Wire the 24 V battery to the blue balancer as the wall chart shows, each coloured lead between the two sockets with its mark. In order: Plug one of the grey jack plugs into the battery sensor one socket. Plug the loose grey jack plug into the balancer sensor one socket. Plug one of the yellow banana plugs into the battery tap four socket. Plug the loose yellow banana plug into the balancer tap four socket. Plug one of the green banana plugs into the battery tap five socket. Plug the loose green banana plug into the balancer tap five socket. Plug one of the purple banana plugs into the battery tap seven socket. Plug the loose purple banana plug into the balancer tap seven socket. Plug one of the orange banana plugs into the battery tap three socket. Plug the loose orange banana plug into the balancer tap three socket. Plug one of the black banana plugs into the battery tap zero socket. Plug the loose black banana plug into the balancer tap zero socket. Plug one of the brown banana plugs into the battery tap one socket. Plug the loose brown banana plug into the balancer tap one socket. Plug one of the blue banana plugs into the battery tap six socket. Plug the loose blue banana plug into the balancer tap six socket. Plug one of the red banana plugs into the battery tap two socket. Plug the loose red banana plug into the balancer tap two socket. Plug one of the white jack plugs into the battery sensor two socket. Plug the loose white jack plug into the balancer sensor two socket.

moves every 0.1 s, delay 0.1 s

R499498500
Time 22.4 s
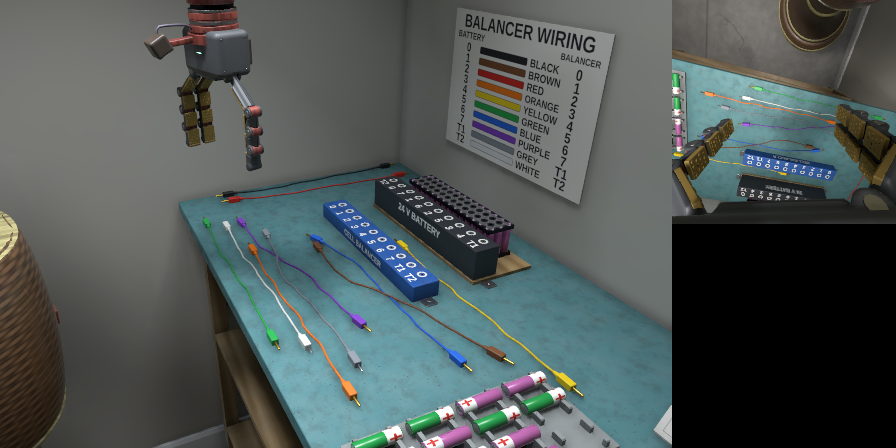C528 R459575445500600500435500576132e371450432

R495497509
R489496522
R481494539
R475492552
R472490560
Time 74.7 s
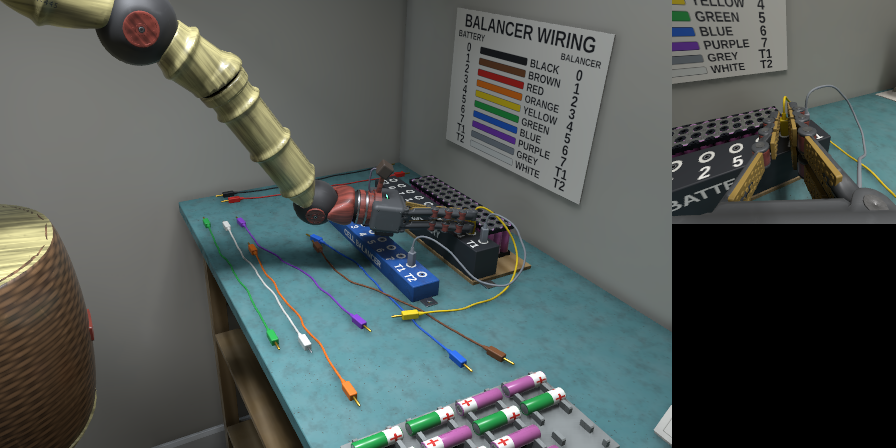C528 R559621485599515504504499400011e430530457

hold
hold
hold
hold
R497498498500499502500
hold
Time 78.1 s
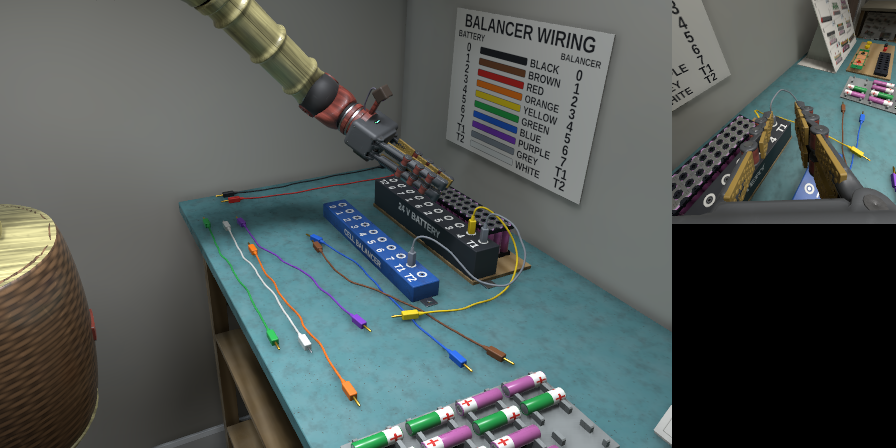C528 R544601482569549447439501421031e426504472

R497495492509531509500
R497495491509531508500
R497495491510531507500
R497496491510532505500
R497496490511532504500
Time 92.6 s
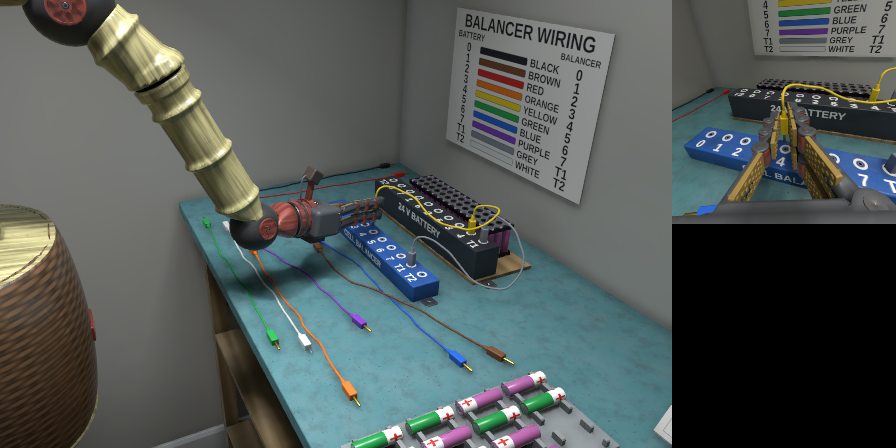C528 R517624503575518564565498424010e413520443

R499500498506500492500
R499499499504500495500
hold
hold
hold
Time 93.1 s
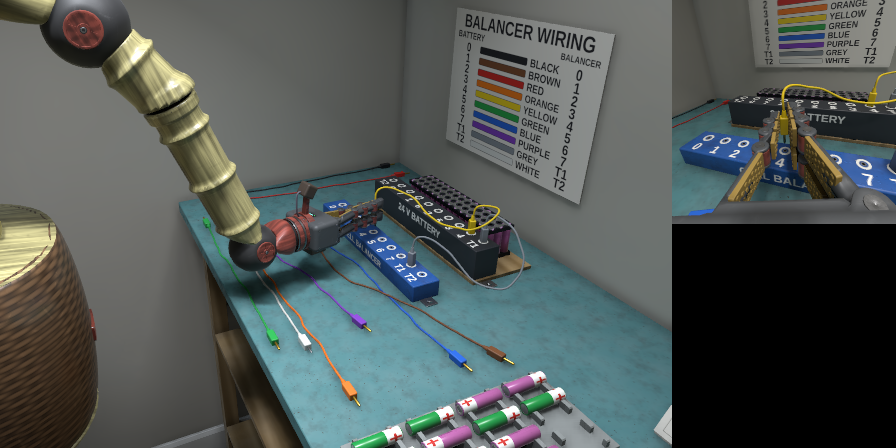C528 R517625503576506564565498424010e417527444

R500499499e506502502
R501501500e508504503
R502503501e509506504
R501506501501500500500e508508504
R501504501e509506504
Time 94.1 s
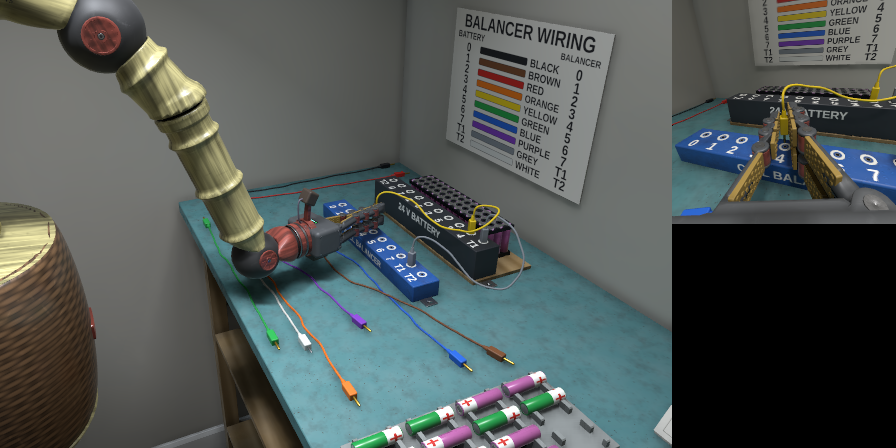C528 R517628504576505565565499424010e421530445

R493503494
R494505495
R496507496
R497509498
R499507499
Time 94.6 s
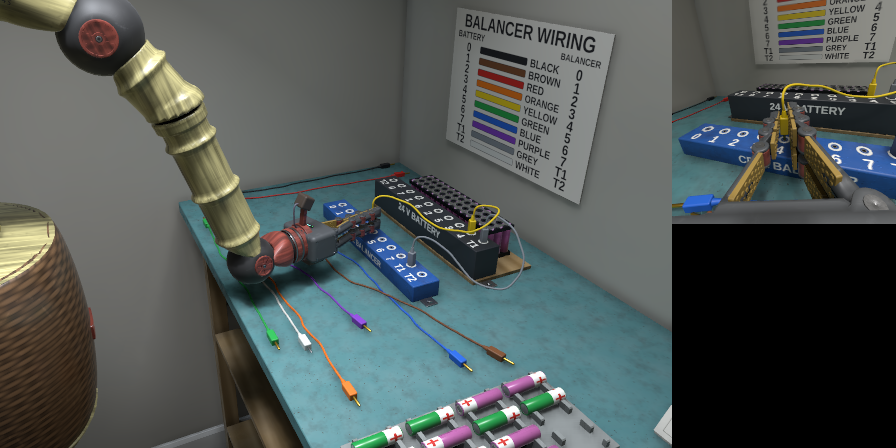C528 R516629502576505565565499424010e421530445

R498508499
R498508498
R498510498
R498512498
R497514498
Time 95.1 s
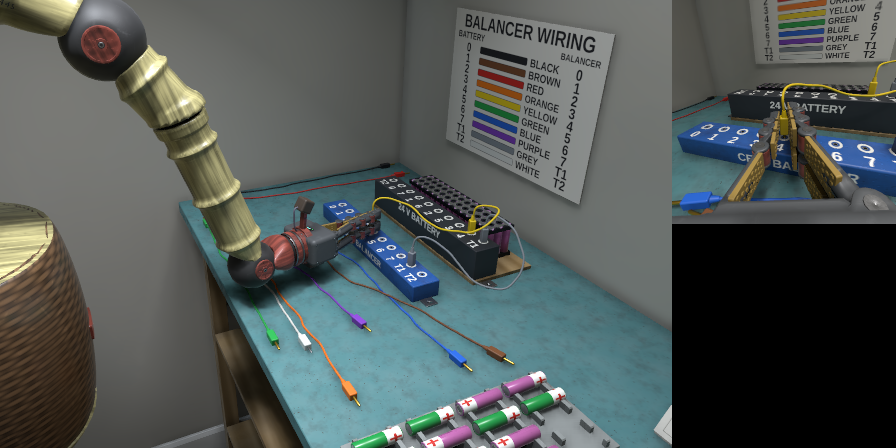C528 R516630502576503565565498424011e422532445

R497515497
R496515497
R496515497
R499498499500500500500
hold
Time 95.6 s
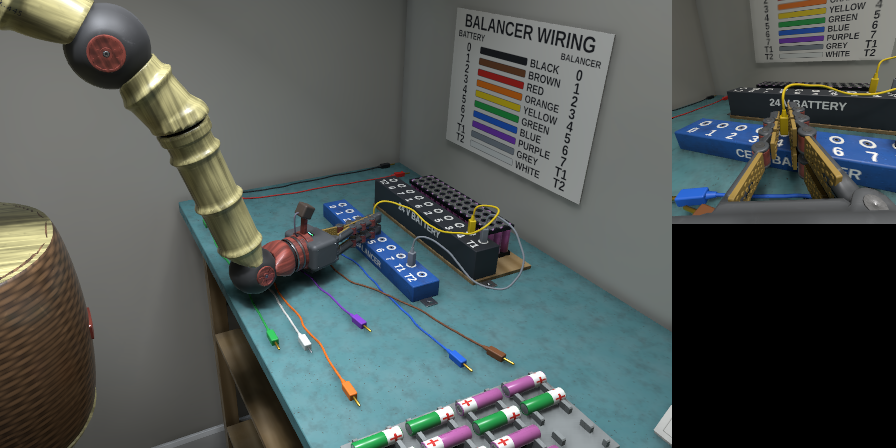C528 R516632502576502565565498424010e423535445

hold
hold
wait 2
R499497499
Re505498501
hold
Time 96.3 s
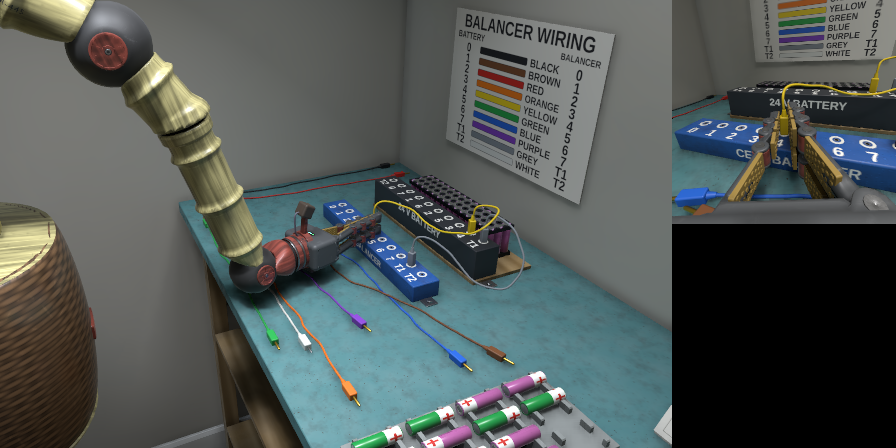C528 R516632502576503565565498424010e423534445

hold
R499496499500500500510
R499496499500500500508
hold
hold
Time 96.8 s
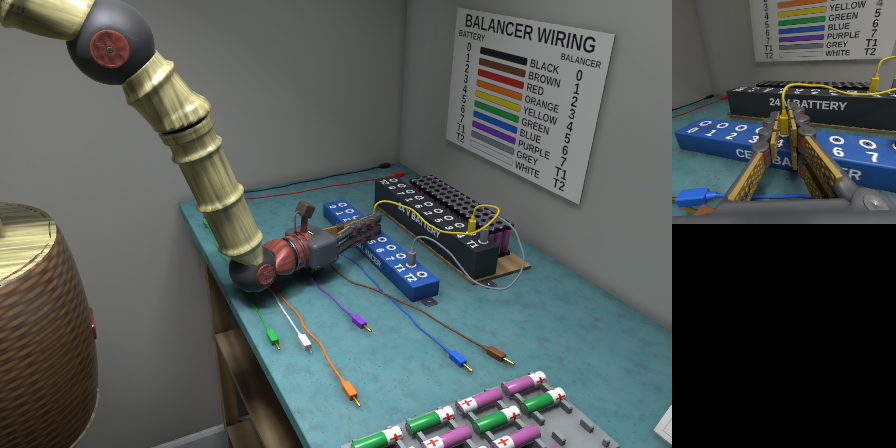C528 R516632502576503565565498424010e423533445

hold
hold
R498499498
R491492491499500502500
R481482483498499503506
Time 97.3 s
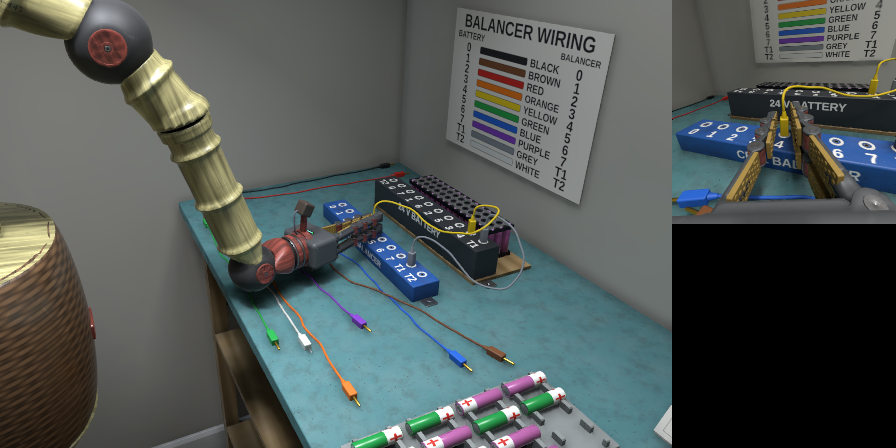C528 R515631502576503565565498424019e422531444

R476464480497496503500
R474453482497492503500
R477455489496485504500
R478470496494478505500
R481482501492474506500
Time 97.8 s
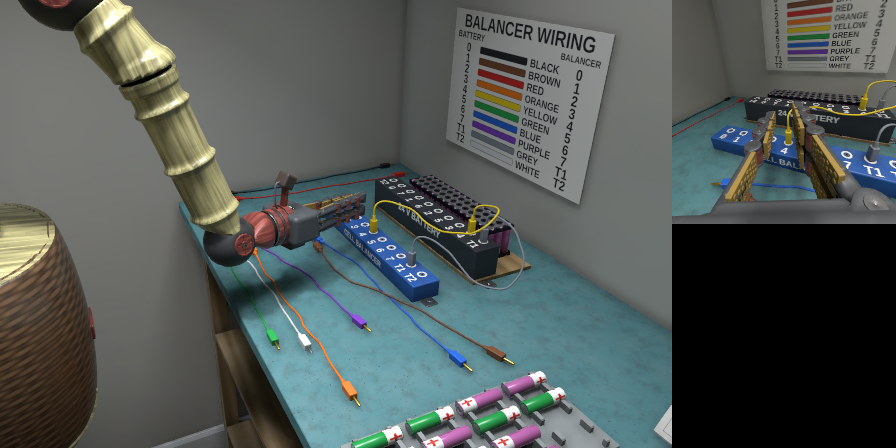C528 R504614494565512575575499434025e414509434

R482488503491472506500
R482491505490470505500
R483493505489469504500
R484495506488468503500
R485496507488467502500
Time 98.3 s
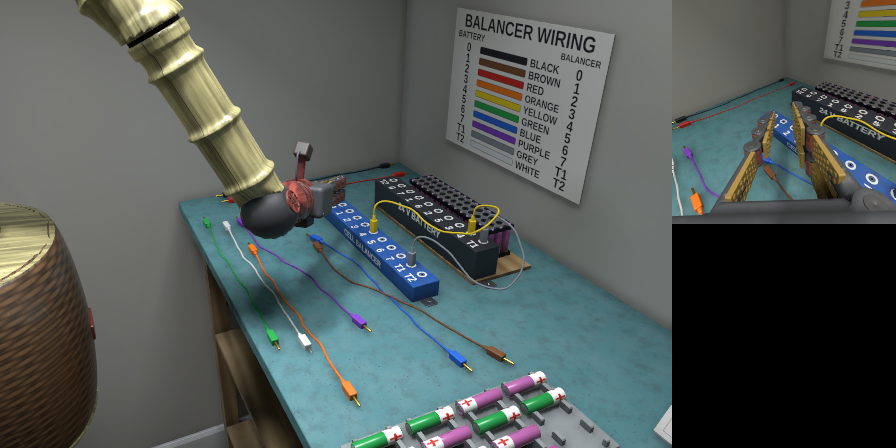C528 R496609497526529592596499473025e419503429

R485497508487467500500
R485497509487468499500
R485497509488468497500
R484498509488467496500
R484498510488468495500
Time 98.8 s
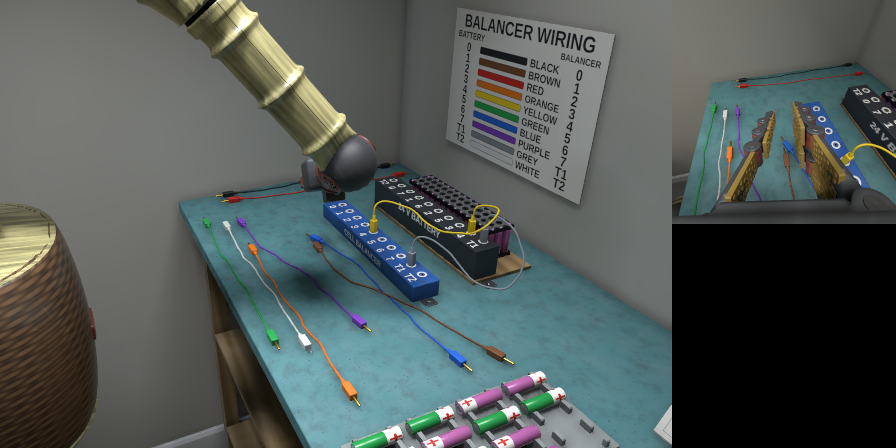C528 R489608501476548584596499528025e430502434

R483497510489468494500
R482497511490468493500
R482498510491468492500
R482498510492468491500
R481497509493468490500
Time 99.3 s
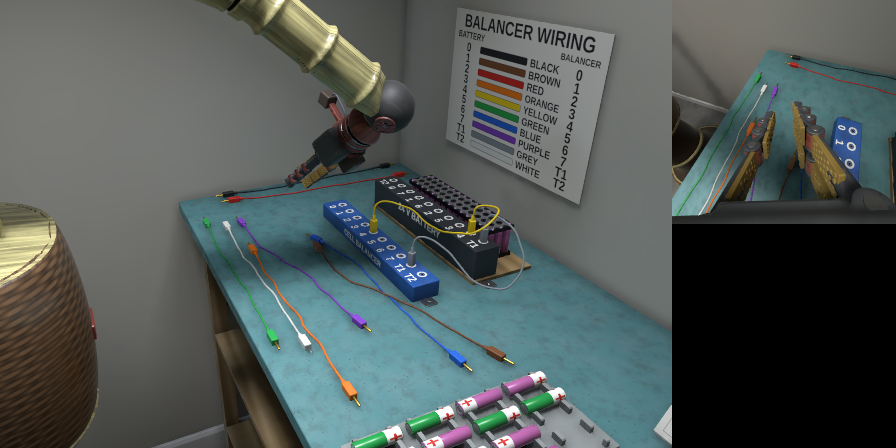C528 R482608506444566550566499575025e436504447

R481497509495469489500
R481497509496469488500
R480498508497469488500
R480498508498469488500
R481498507500469488500
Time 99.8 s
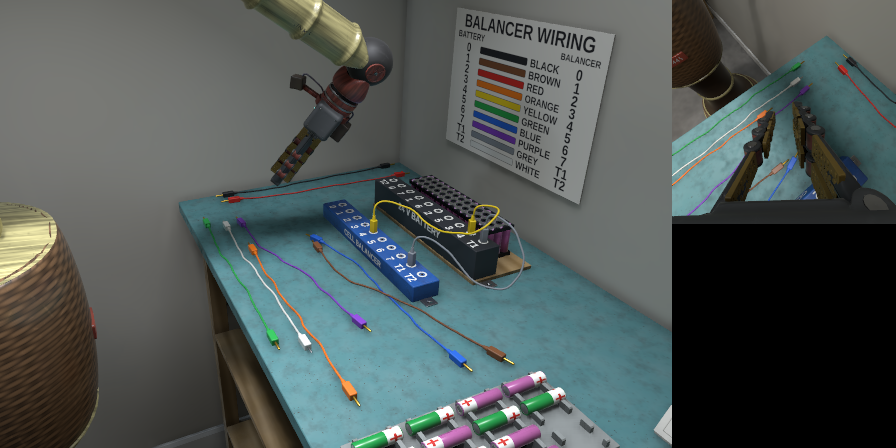C528 R472607511442581510515499599025e430501462

R481497506501468488500
R481497505502468488500
R481498505503469489500
R482498505505469489500
R482499504506469490500
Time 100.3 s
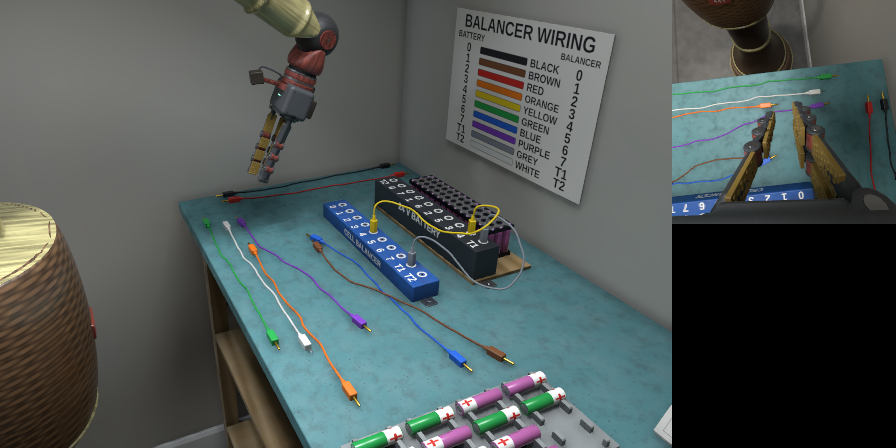C528 R463607515462591484460500592025e415493469

R482498503508469491500
R482498503509469492500
R483498503509469492500
R483499503510469493500
R483499504511469495500
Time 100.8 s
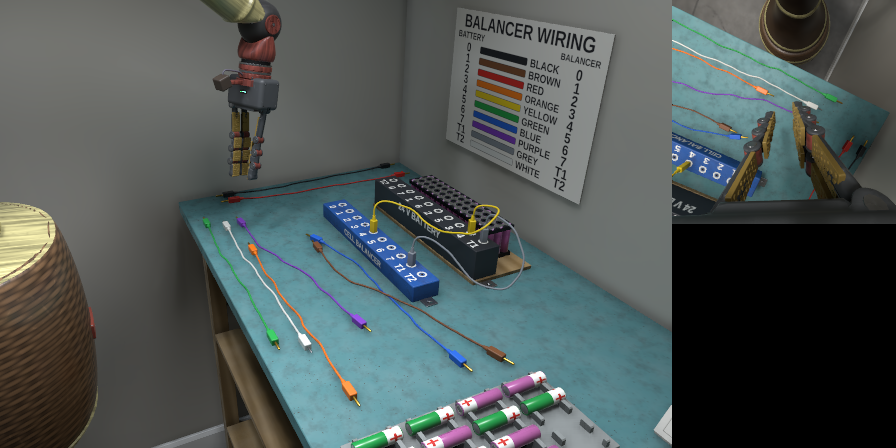C528 R454607517488598483418500557025e398484466

R484499503511469496500
R484500504512469497500
R483501505512469499500
R481502506512469500500
R478503508512470501500
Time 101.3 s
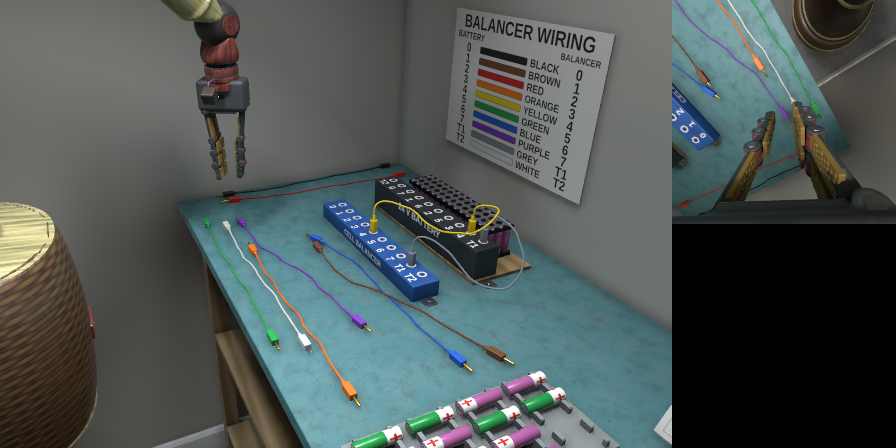C528 R445608520500600500400500504025e387478457

R473506510511473502500
R471509512509476503500
R473511511506484503500
R477510509503492502500
R486505505
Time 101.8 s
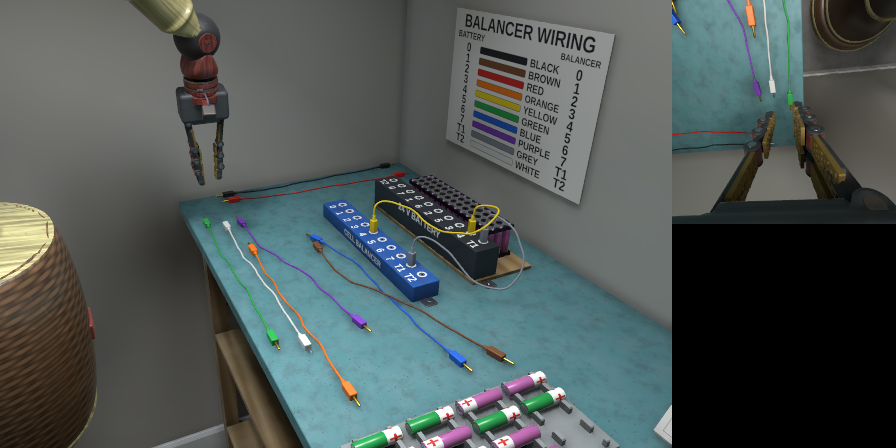C528 R431613526493598516408500460025e382479454

hold
hold
hold
hold
hold
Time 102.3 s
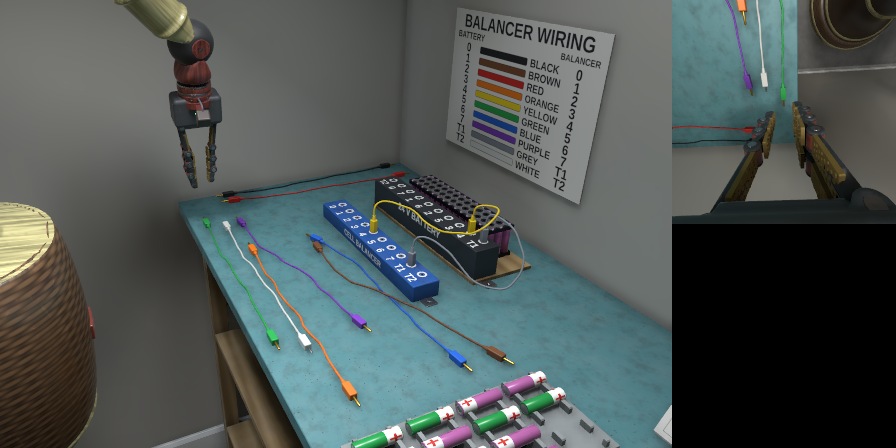C528 R429614527493598516409500460025e382479454

R500514498
R500531497
R501549496500499500500
R502554497
R500546497
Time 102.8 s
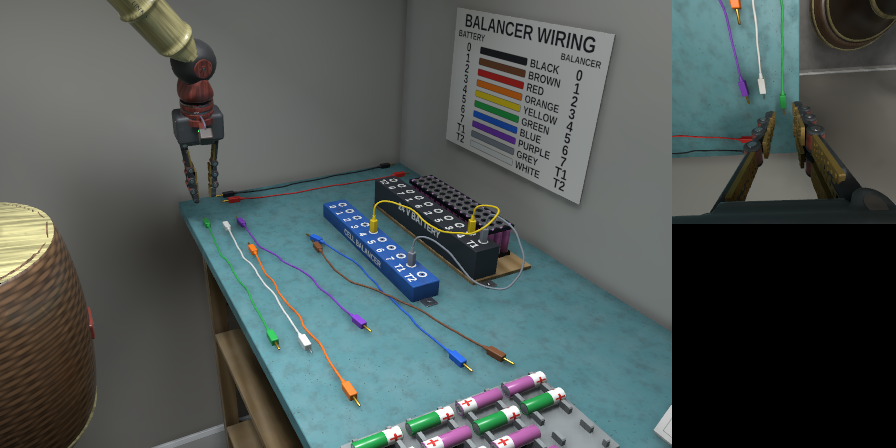C528 R430629527492598516409499459025e388487461

R500530498
R500514498
R499506497501500499475
R499501498
R499502498
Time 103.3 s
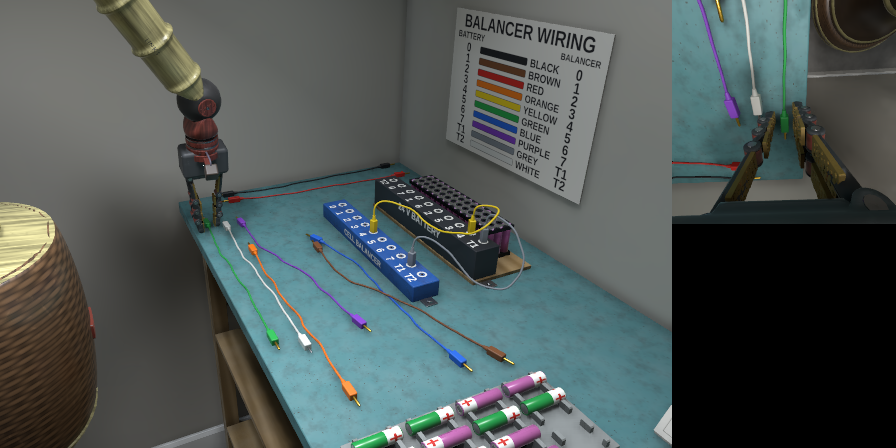C528 R430640526493598517409500459025e391492463

hold
hold
hold
R501501499
hold
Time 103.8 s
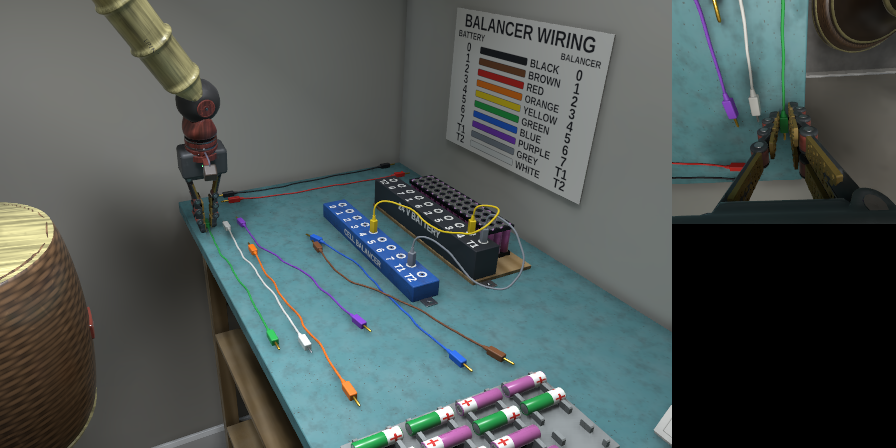C528 R429641526492598516409500459012e391492464

hold
hold
hold
hold
R501485499
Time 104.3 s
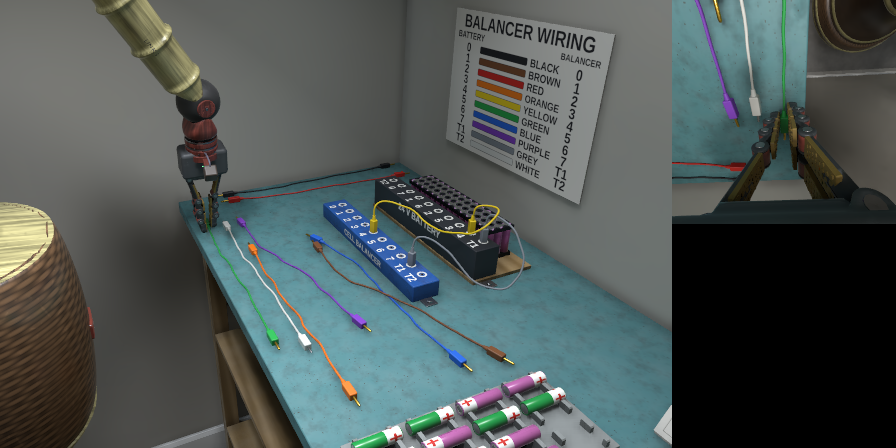C528 R430641526492598517409500459010e391492464

R503469499
R511451498499499499500
R521446497497498499500
R539451498493495498500
R553461500489493495500
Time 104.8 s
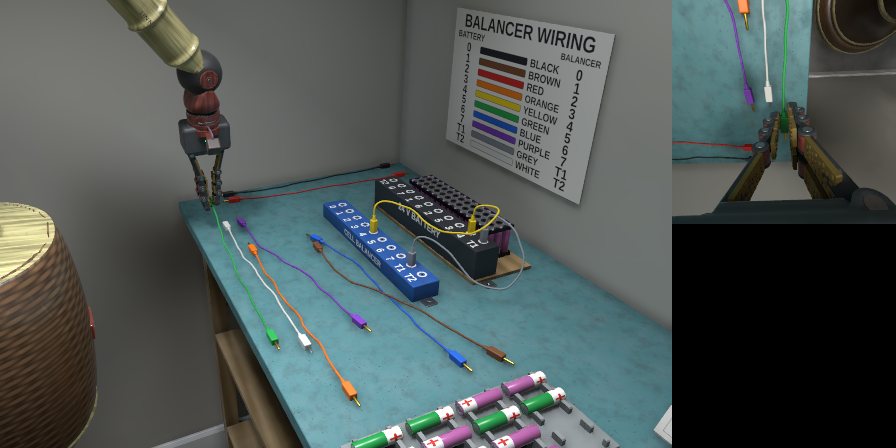C528 R434625526494599516409501458010e388484459

R561469501485490492500
R563471501482487489500
R563471500480484486500
R563470499479483483500
R563471498480482480500
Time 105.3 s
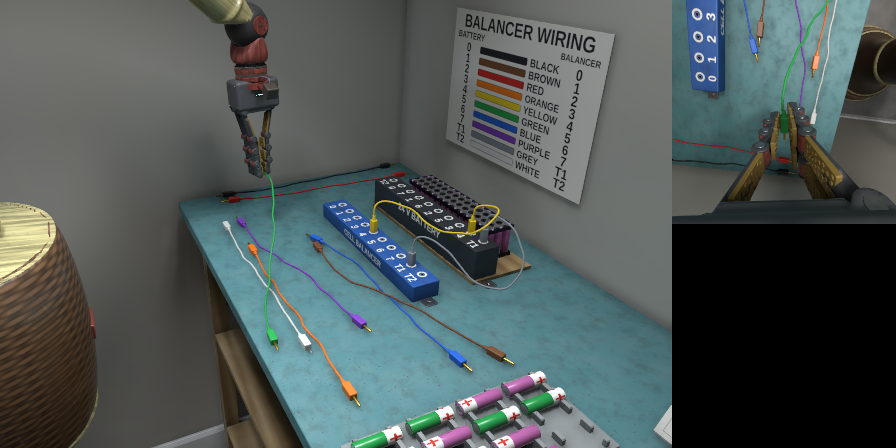C528 R464609527506599490420499441010e398484468

R564473496480482479500
R564475493481481478500
R565478488482481476500
R564480483484481475500
R562483479486481475500
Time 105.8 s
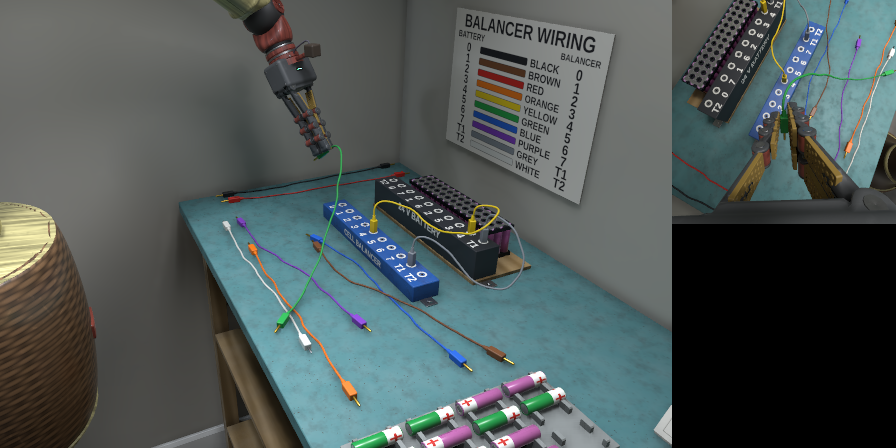C528 R496597524546583467442499418010e403489477

R559485477488482475500
R555488475490483475500
R551490476492484476500
R549492477493484478500
R551495476494485479500
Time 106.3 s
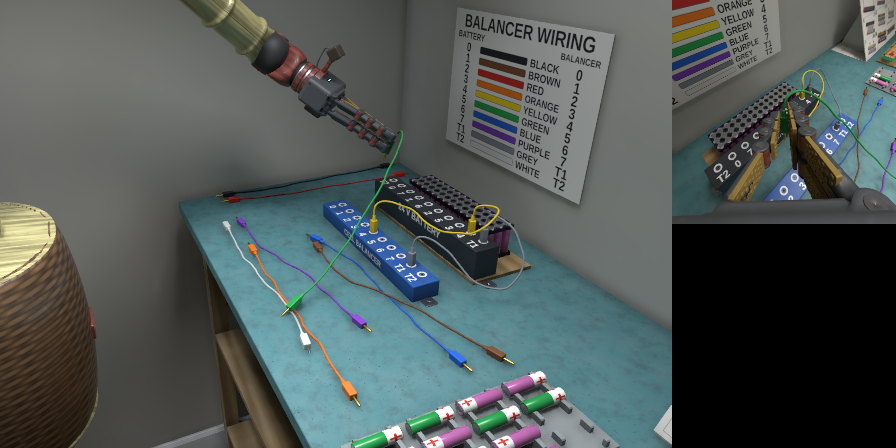C528 R526591513583549473469500405010e406496472

R552502475496487481500
R544522479497489484500
R532542484498492488500
R517552491499494492500
R507547496
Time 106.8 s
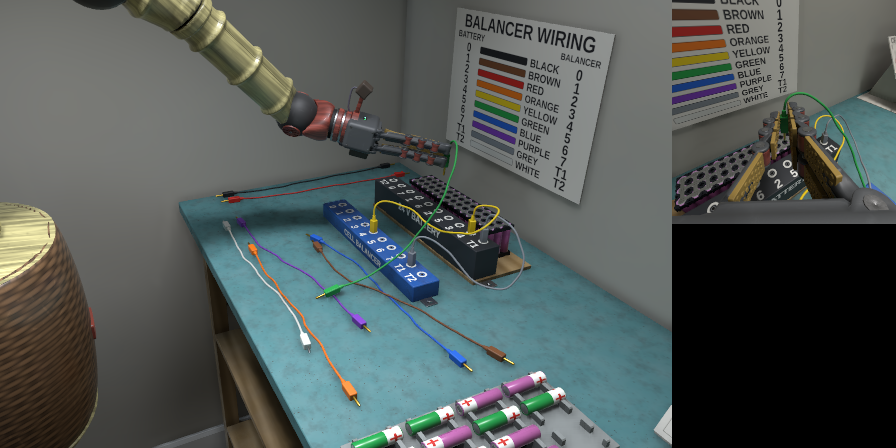C528 R549598503597522488488499401010e416514466

R501532498
R499519498
R499509498
R499507498
R500504499
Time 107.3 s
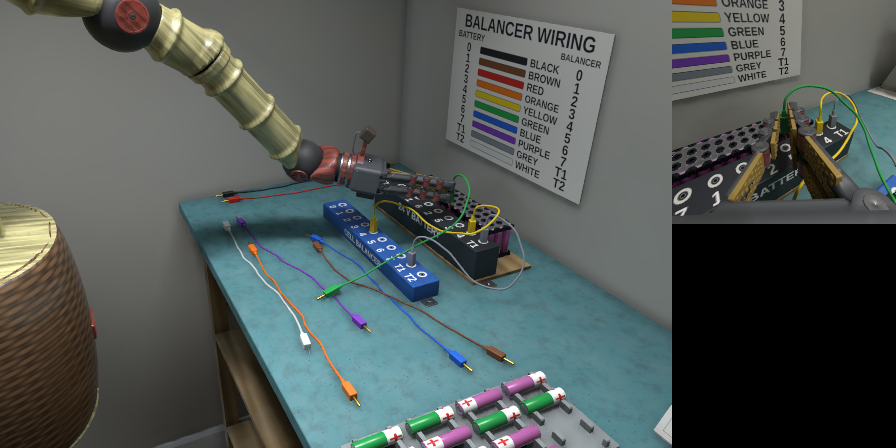C528 R551614502598519491491499400010e421527467

R500501499500500499500
hold
hold
hold
hold
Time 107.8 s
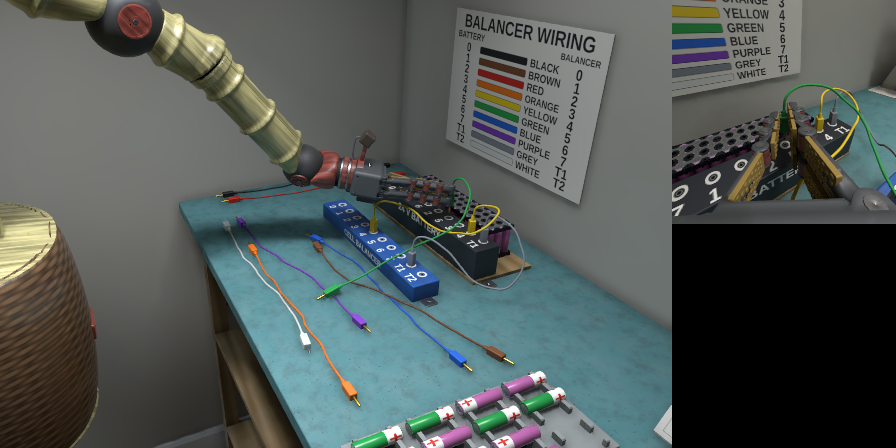C528 R551615502598518491491499400010e421528467

R499499499
R499500499499500501500
R498501499
R499503499500500501500
R499504499
R500504498
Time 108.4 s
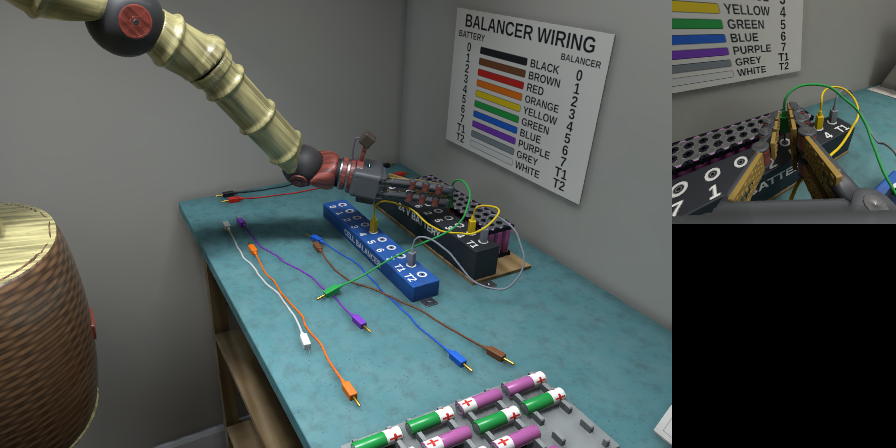C528 R551617502598519491491498400010e421528468

R499504498
R499504498
R499505499
R499505499
R499506499
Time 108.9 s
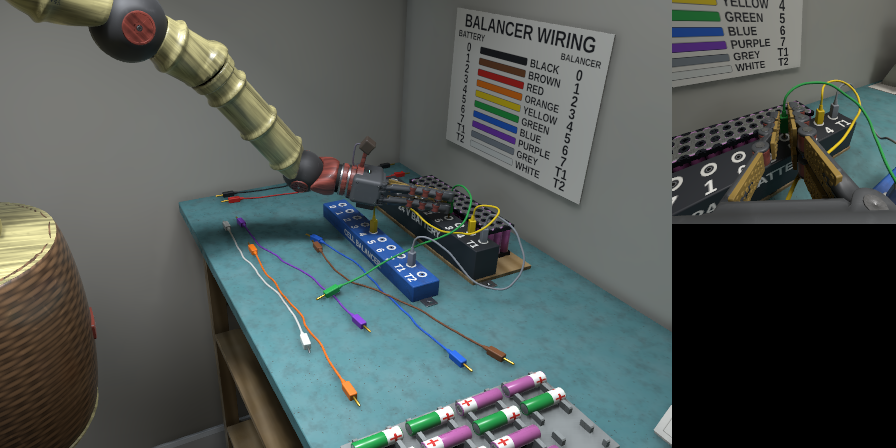C528 R551619502598519491491498400010e422531468

R499508499
R499509499
R498508499
R498510499
R498512499
